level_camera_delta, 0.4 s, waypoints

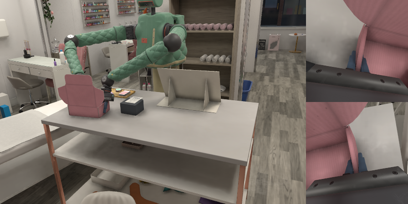R -571 644 1595, -16 85 -51, -95 0 31, 9. L -361 644 1528, -16 85 -50, -95 0 30, 9. Base. Camera 671, -2 36 93, 100 4 0

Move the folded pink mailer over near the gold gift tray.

R499502501500501500498 L499502502499500499498 B500500501
